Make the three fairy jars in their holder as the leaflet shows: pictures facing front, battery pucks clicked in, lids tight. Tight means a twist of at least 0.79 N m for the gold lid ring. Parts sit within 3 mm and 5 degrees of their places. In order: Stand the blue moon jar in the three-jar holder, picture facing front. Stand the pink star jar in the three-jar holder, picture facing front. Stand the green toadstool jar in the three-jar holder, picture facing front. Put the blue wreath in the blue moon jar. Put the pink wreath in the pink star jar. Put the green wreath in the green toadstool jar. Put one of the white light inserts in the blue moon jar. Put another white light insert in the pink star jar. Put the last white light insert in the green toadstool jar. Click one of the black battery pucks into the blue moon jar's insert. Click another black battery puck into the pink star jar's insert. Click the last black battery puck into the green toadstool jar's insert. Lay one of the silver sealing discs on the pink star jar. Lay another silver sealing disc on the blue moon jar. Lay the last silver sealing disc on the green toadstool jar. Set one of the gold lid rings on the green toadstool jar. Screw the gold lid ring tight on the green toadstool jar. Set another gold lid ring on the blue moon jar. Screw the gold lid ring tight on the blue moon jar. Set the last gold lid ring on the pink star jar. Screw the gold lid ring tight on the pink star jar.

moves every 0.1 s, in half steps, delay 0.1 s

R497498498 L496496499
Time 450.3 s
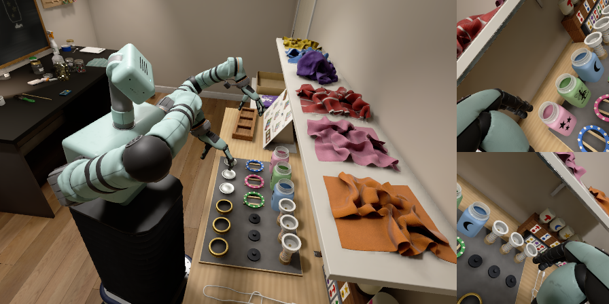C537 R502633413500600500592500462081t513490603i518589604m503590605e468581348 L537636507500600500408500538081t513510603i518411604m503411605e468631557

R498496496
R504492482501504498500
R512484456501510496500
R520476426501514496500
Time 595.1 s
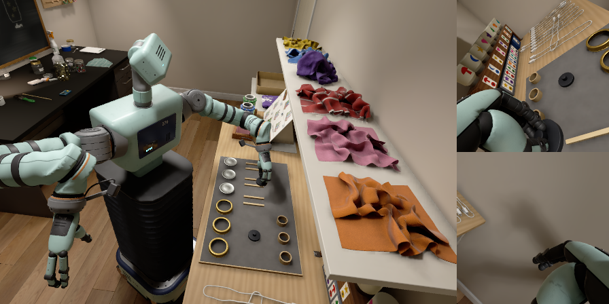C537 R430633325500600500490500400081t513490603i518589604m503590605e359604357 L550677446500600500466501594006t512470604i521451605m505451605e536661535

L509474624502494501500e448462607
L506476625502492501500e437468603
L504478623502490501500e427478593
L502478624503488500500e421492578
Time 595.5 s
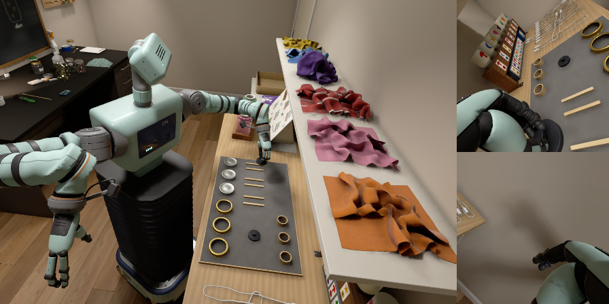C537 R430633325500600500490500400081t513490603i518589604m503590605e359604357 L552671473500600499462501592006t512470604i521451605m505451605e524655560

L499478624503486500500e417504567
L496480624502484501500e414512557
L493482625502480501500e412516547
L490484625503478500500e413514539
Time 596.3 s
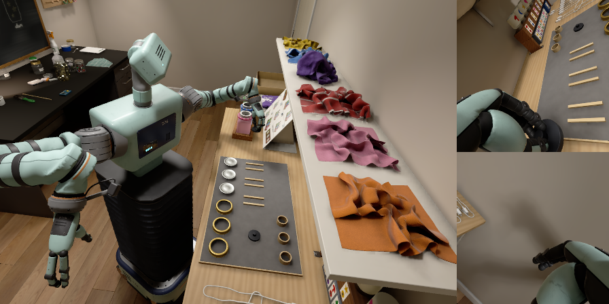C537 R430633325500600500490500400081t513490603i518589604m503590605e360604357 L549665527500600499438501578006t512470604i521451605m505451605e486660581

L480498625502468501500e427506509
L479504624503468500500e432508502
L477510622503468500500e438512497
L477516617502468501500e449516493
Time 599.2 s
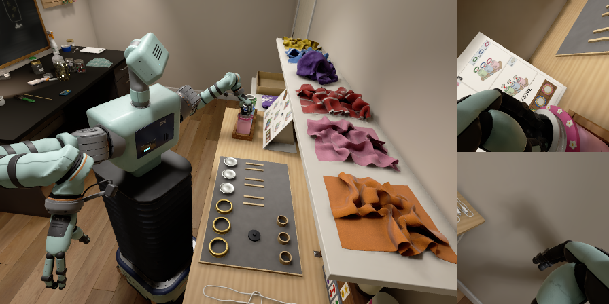C537 R429633325500600500490500400081t513490603i518589604m503590605e360603357 L539677576503600500410503543005t512469604i520451605m505451605e460673576

hold
hold
L503526505
L503518505501500506500
L502510504500500503500
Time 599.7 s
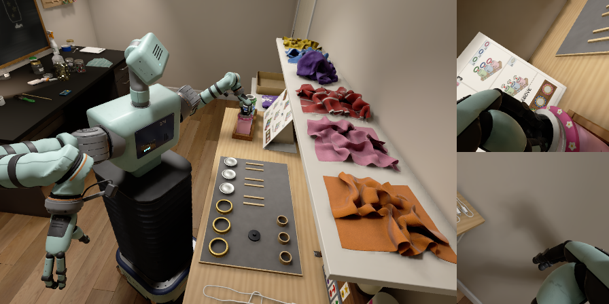C537 R429633325500600500490500400081t513490603i518589604m503590605e360604357 L539677576503600500410503543005t513469604i520451605m505451605e460673576

L500502503502500501500
L500500503
L499498502
L497496500
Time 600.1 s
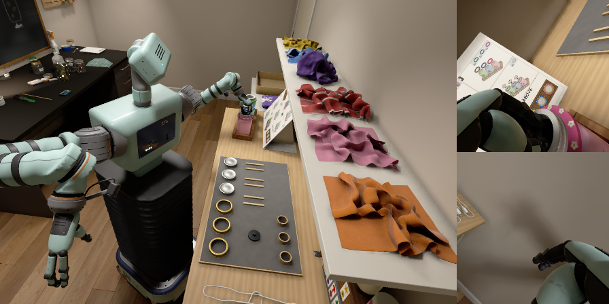C537 R430633325500600500490500400081t513490603i518589604m503590605e360604357 L540677576504600501410503543005t513469604i520451606m505451606e459673577

L497498500
L499498502500500500500
Le504508495
hold
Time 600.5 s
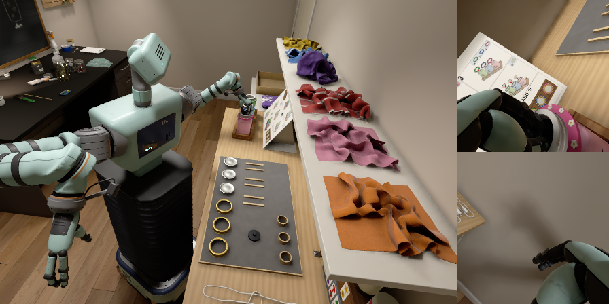C537 R430633325500600500490500400081t513490603i518589604m503590605e359604357 L539676577503600501410503543005t513469604i520451606m505451605e459672577

hold
Lt501492498i499505498m500504498
Lt500497499i500502499m500501499
Lt500501500i500499500m500499500
Lt500502500i500499500m500498500
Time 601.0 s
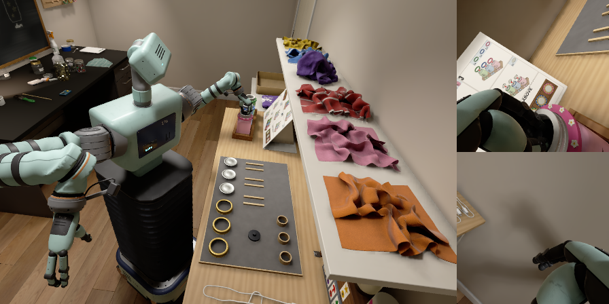C537 R430633325500600500490500400081t513490603i518589604m503590605e360604357 L539676577503600501410503543006t513469604i520450606m505451605e459673576

Lt500503500i499498500m500498500
L500500500m500498500
hold
Lt500502500m500498500
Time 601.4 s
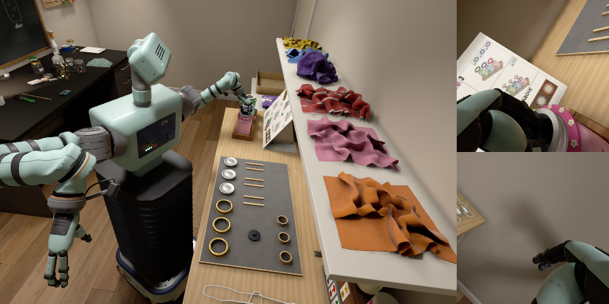C537 R430633325500600500490500400081t513490603i518589604m503590605e360604357 L539676577504600501410503543010t513471604i520447606m505450606e459673576

L500496500
L501482498499502504500
L505466494498506506500t500503501
L510464475499516504500t500501501
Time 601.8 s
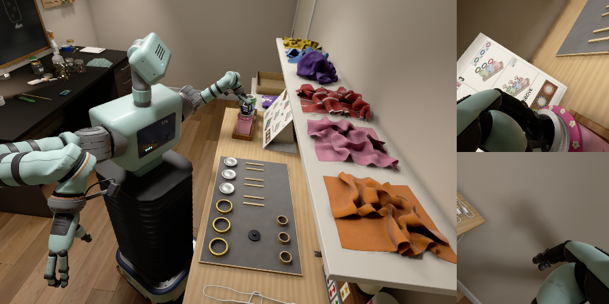C537 R430633325500600500490500400081t513490603i518589604m503590605e360604357 L540675576502600500410502544012t513472604i520447606m505448606e460671578

L515470448500526500500
L523478419498528499500e539488508
L529484396498526499500e550500501
L531494384498524499500e558500497
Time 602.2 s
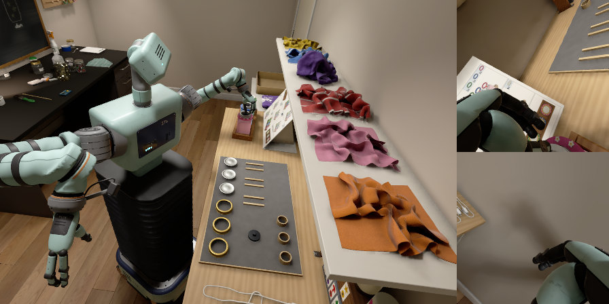C537 R430633325500600500490500400081t513490603i518589604m503590605e360604357 L543669565501600500418501558013t513473605i520447606m505448606e465665582

L532500382498522499500e562502493
L529506383498520499500m501500500e566506488
L525512382498518499500e568508482
L522516382497514500500e569508478
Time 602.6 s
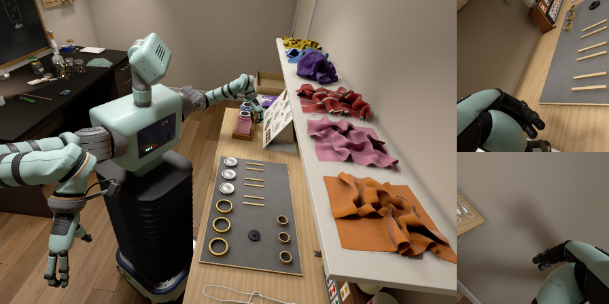C537 R430633325500600500490500400081t513490603i518589604m503590605e360604357 L550669539501600500430501571013t513473605i520447606m505448606e479665581

L522518382497512500500e572508473
L519520382498508499500e573508469
L515520382498506499500e573506463
L510520381e573506456
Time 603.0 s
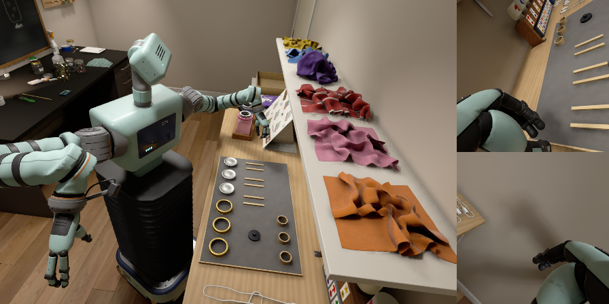C537 R430633325500600500490500400081t513490603i518589604m503590605e360604357 L555674513500600500436500577013t513473605i520447606m506448606e495666575

L505522381498500499500e574508449
L502522382498496499500e573510443
L497520381498494499500e573512430
L493522380498492499500e567520418
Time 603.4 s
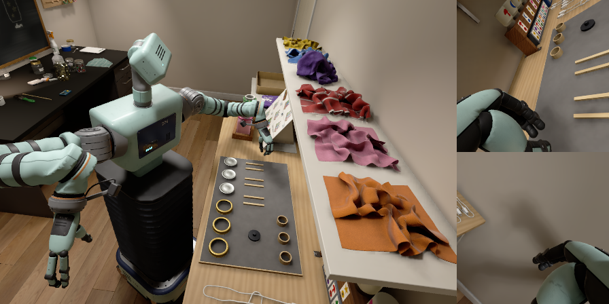C537 R430633325500600500490500400081t513490603i518589604m503590605e360604357 L557679487500600500437500577013t513473605i520447606m506448606e512666564

L490522380496488499500e560526405
L487520380496486499500e550530394
L483520380498484499500e542532383
L480520380498480499500e531532377
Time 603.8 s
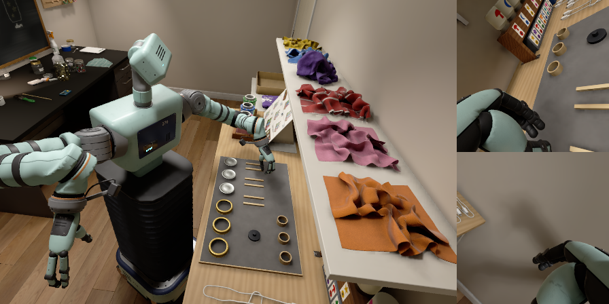C537 R431633325500600500490500400081t513490603i518589604m503590605e359604357 L556685461500600500430500572013t513473605i520447606m506448606e526671544

L477520380498478499500e518530374
L475520381498478499500e506526370
L472518381497478500500
L471518382497476500500
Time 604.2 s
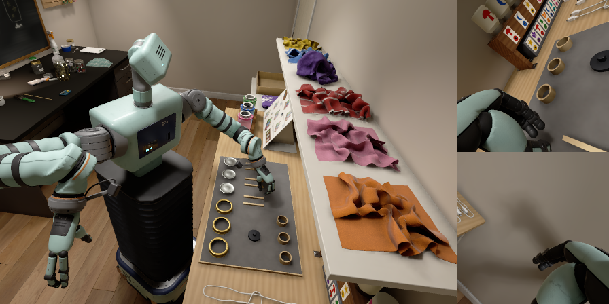C537 R430633325500600500490500400081t513490603i518589604m503590605e359604357 L551690435500600501420499560013t513473605i520447606m506448606e531676517

L471518385498476499500
L470518387498476499500
L471516395498476499500
L477512423498482499500
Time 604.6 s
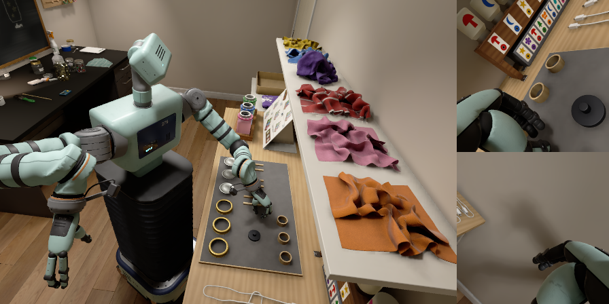C537 R430633325500600500490500400081t513490603i518589604m503590605e359604357 L546695409499600501410499544013t513473605i520447606m506448606e526678489

L484506452497488498500
L492500478
L497498495
hold
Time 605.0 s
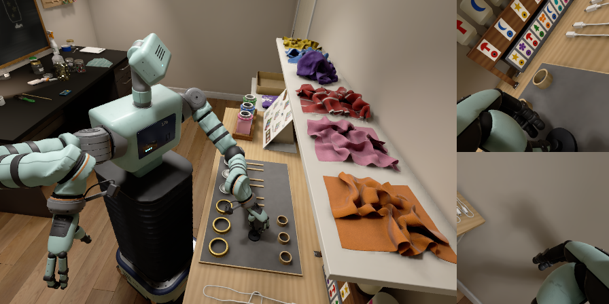C537 R430633325500600500490500400081t513490603i518589604m503590605e359604357 L542698397500600501406500535013t513473605i520447606m506448606e522676477

L499496502
hold
hold
hold
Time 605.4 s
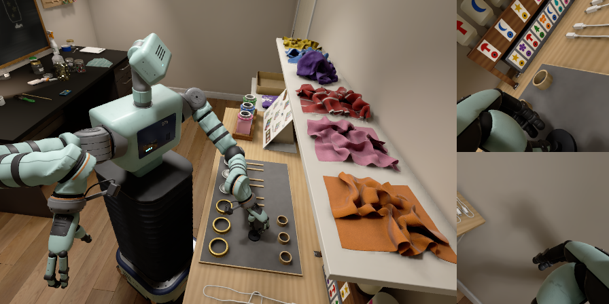C537 R430633325500600500490500400081t513490603i518589604m503590605e359604357 L542698396500600500406500535013t513473605i520447606m506448606e522676477

L499496504
hold
hold
hold
L496514505t500505500i500496500m500496500
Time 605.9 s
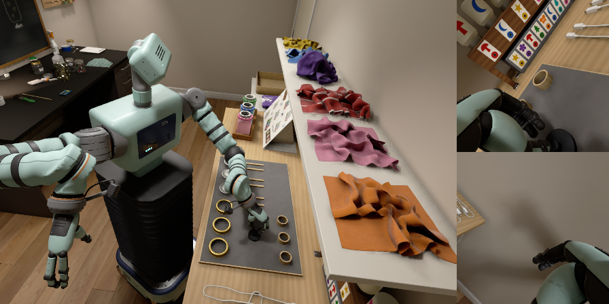C537 R430633325500600500490500400081t513490603i518589604m503590605e359604357 L542698397500600500406500535013t513473605i520447606m506448606e522676477

L495528506t500507500i500494500m500494500
L498530506
L499526504t500504500
L500514503
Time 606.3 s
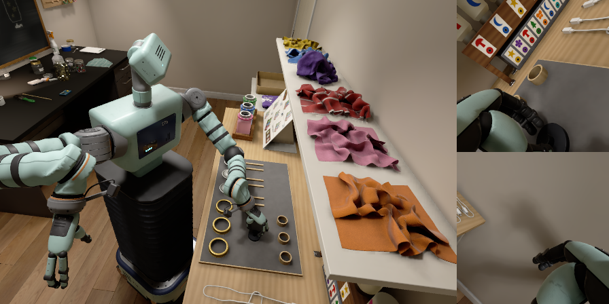C537 R430633325500600500490500400081t513490603i518589604m503590605e359604357 L542703397500600500406500535023t513478605i520443606m506443606e521678478

L500502503
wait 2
Lt500496500i500505500m500504500
Lt500494500i500507500m500506500
Lt500494500
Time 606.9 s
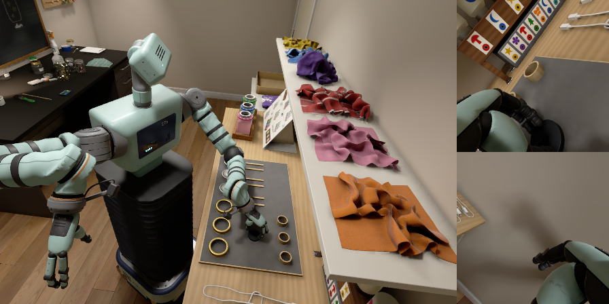C537 R430633325500600500490500400081t513490603i518589604m503590605e359604357 L542705397500600500406500535025t513479605i520442606m506442606e521678479

Lt500495500i500508500m500506500
Lt500500499i500507500m500506500
Li500508499m500506499
Lt500501500i500508499m500506500
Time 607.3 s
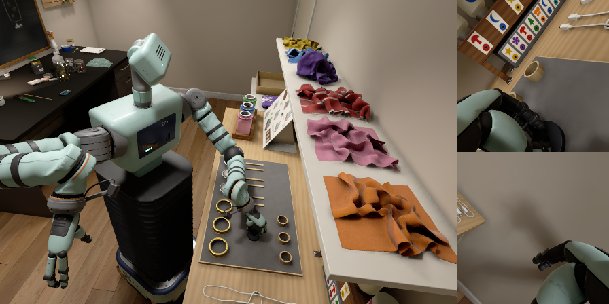C537 R430633325500600500490500400081t513490603i518589604m503590605e359604357 L542705397500600500406500535012t513475605i520450606m506450606e521678479

Lm500506499
Li500502499m500503500
Lt501495499i499502499m499501499
Lt501489497i499503498m499501498
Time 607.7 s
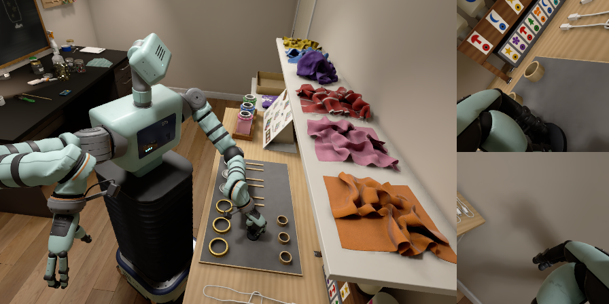C537 R430633325500600500490500400081t513490603i518589604m503590605e359604357 L542705397500600500406500535009t512477605i520457606m506455606e521678479

Lt501487496i498505498m499503497
L500494503t501489497
L501480506500502500500t501489497i498507498m500506498e510490500
L503466515500504500500
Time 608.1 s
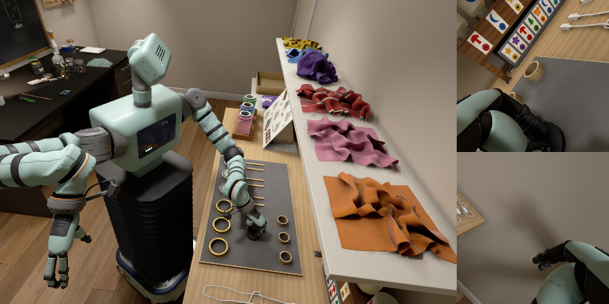C537 R430633325500600500490500400081t513490603i518589604m503590605e359604357 L542705397500600500406500535006t512474604i520456606m505454605e521678479

L511458541500508500500m500505498
L519456569500512500500
L528456594500512500500
L532458607502510501500e528504591
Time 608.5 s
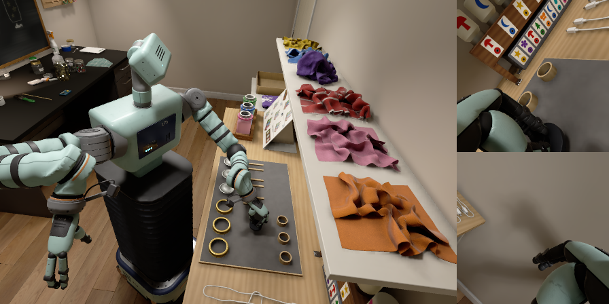C537 R430633325500600500490500400081t513490603i518589604m503590605e359604357 L544697405500600500409500541006t512474604i520456606m506455605e525678486

L533462613502510501500e527498598
L531466616502508501500e521494603
L531470619502506501500
L531472619500504500500
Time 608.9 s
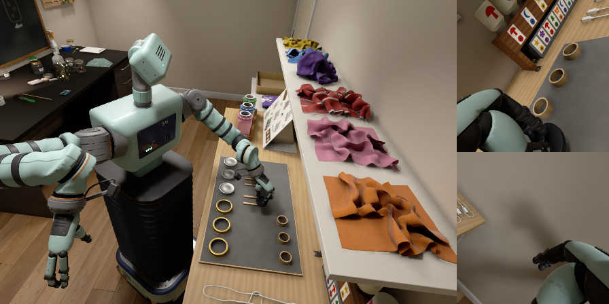C537 R430633325500600500490500400081t513490603i518589604m503590605e359604357 L551689429500600500412500548006t512474604i520457606m506455605e530678508

L528474619500504500500
L525474619e486480608
L525476619e475480605
L523478620e467478604
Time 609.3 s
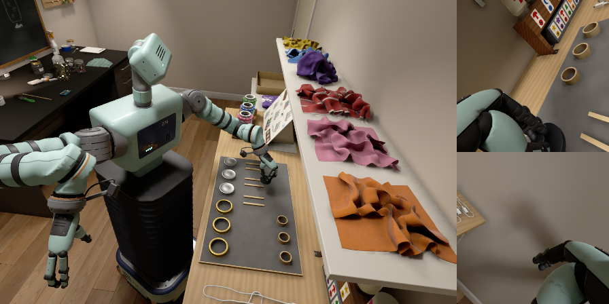C537 R430633325500600500490500400081t513490603i518589604m503590605e359604357 L557683455500600499414501550006t512474604i520457606m506455605e529675533

L519478622e456478598
L516478622503498500500e446482590
L513478622503496500500e441486578
L510480623502494501500e437494567
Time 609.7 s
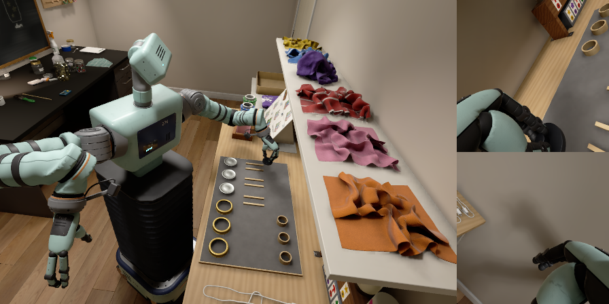C537 R430633325500600500490500400081t513490603i518589604m503590605e359604357 L562679481500600499413500550006t512474604i520457606m506455605e519671554

L507480623502492501500e436498559
L506480622503490500500e435500550
L503480622503488500500e437500542
L499480624502488501500e439500536
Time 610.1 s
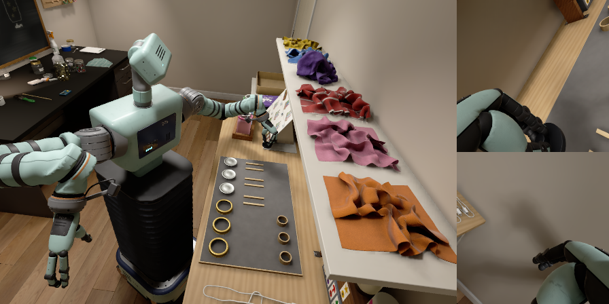C537 R430633325500600500490500400081t513490603i518589604m503590605e359604357 L563675508500600500411500546006t512474604i520457606m506455605e504670567

L496482624502486501500e442502528
L494482623501486498500e446500523
L492482623501484498500e451498520
L489484624502482501500e458496518
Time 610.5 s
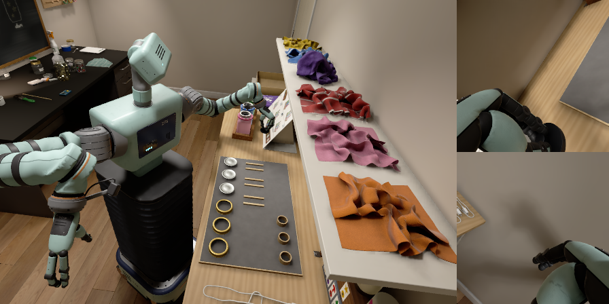C537 R430633325500600500490500400081t513490603i518589604m503590605e360604357 L563671534500600499407500537006t512474604i520457606m506455605e491671574

L489484624502482501500e465494516
L486484624502482501500e469492514
L484486623502480501500e473492512
L484488623503480500500e480492509
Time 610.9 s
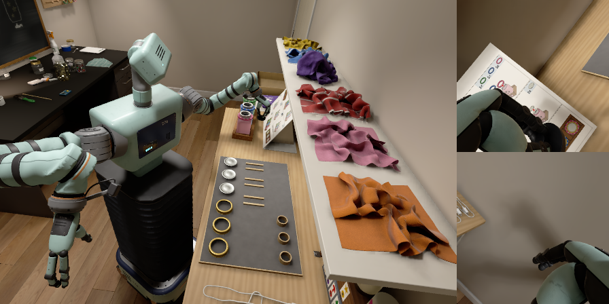C537 R430633325500600500490500400081t513490603i518589604m503590605e360604357 L561668561500600499403500525006t512474604i520457606m506455605e483670577

L483490624503478500500e485492509
L482492623502478501500e494490508
L482494623500478500500
L482498623501478498500
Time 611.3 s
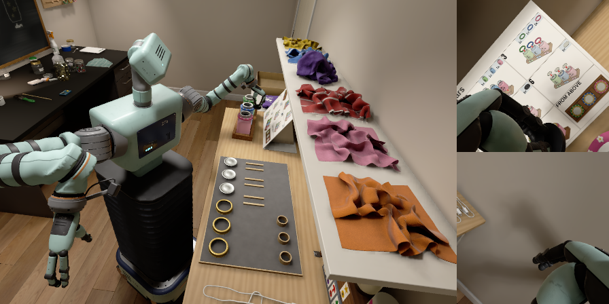C537 R430633325500600500490500400081t513490603i518589604m503590605e360604357 L557666588500600500401500510006t512474604i520457606m506455605e480668579

L479502624503478500500
L479506621502478501500e518480506
L480510612502480501500
L482514600503482500500
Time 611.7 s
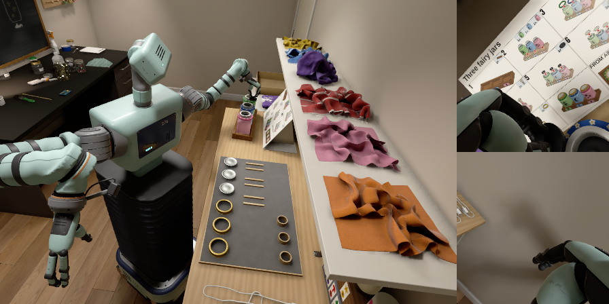C537 R430633325500600500490500400081t513490603i518589604m503590605e360604357 L553666615500600499400500495006t512474604i520457606m506455605e483663581

L484512579503484500500m499504499
L489506553503488500500
L493502528
hold
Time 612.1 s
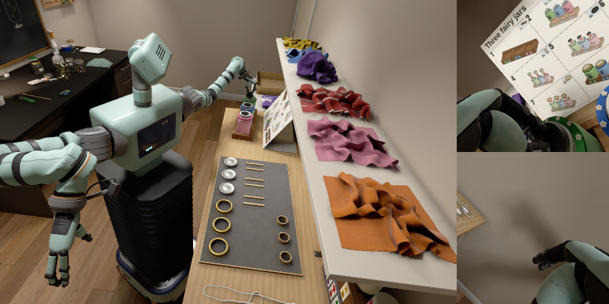C537 R430633326500600500490500400081t513490603i518589604m503590605e360604357 L550669632501600499401500484006t512474604i520456606m505455606e485658582

hold
L498498499502500501500
L498500499
L504506498
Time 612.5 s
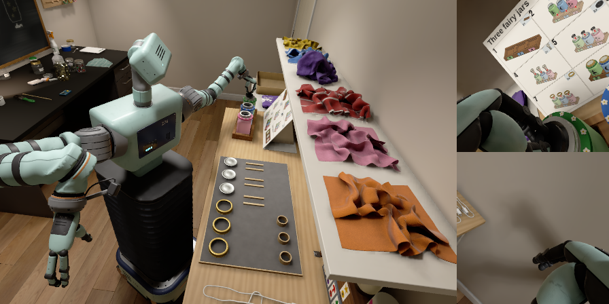C537 R430633325500600500490500400081t513490603i518589604m503590605e360604357 L550669633500600500401500484006t512474604i520456606m505455606e485658582

L508512496501500498500
L506516499
L503520500
L500522500
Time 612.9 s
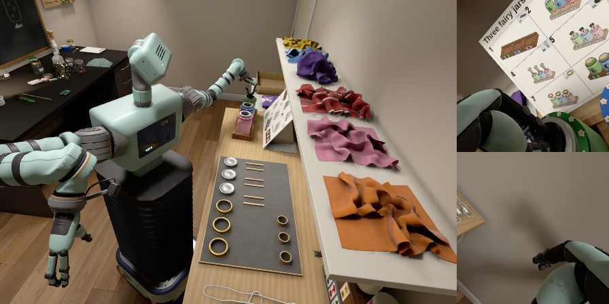C537 R430633325500600500490500400081t513490603i518589604m503590605e360604357 L551672633500600501401501484006t512474604i520456606m505455606e486660582

L500522500
L500520500
L497522500
L499530502
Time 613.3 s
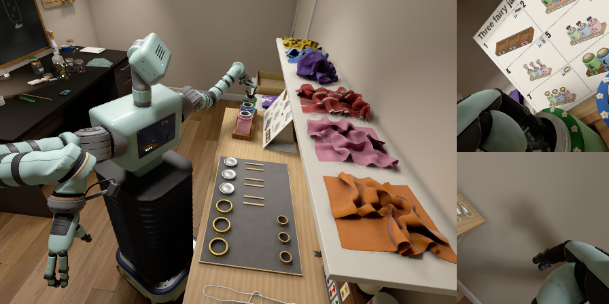C537 R430633325500600500490500400081t513490603i518589604m503590605e360604357 L552676633501600501401501484005t512475604i520457606m505456605e486662581

L502536504m500504497
L502538504
hold
hold
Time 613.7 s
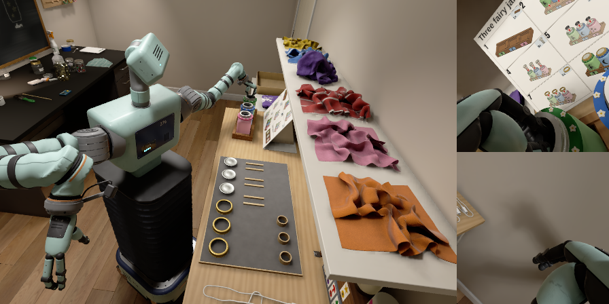C537 R429634324500600500490500400081t513490603i518589604m503590605e360604357 L551677632503600502401503484005t512474604i520457606m504456605e486663580

L501540506
L501542506
hold
hold
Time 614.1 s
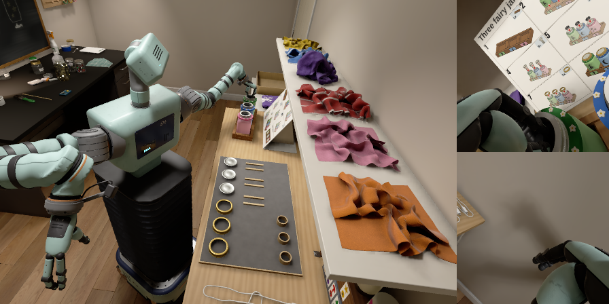C537 R429634324500600500490500400081t513490603i518589604m503590605e360604357 L551677632503600503401503484005t512474604i520457606m504456605e486663580

L502546504
hold
L501548506
hold
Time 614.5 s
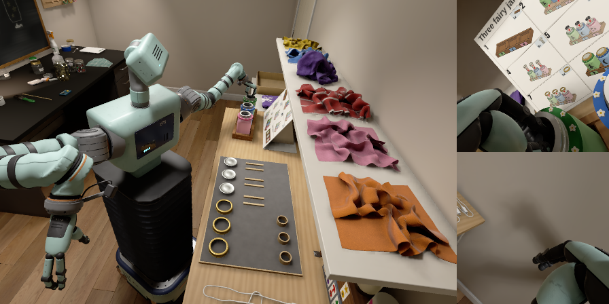C537 R429634324500600500490500400081t513490603i518589604m503590605e360604357 L552677632503600503401504484005t512474604i520456606m504456605e486663580

hold
hold
L502536504496498505500e502518491
L502524504
L502514504498500503500
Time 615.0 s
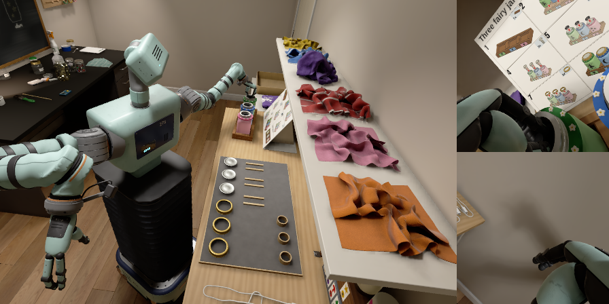C537 R429634325500600500490500400081t513490603i518589604m503590605e360604357 L551677632504600504401504484005t512474604i520456606m504456605e486664580

L500504503499500502500
L500498503499500502500
L499496504
L499496502
